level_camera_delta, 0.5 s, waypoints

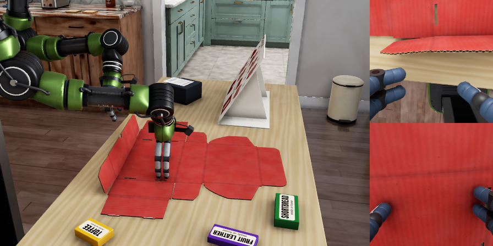R -57 582 1008, 0 100 -1, -9 -1 -100, 101, tips 0 -59 145, 12 59 146, -12 59 146. L -222 504 1207, 9 99 7, -22 9 -97, 59, tips 0 39 137, 12 -37 138, -12 -37 138. Base. Camera 600, 0 41 91, 100 0 0

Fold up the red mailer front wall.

R497514499499500501496t500502501i500497500m500497500 L510522511484463499501t500499500i500500500m500500500 B500500500
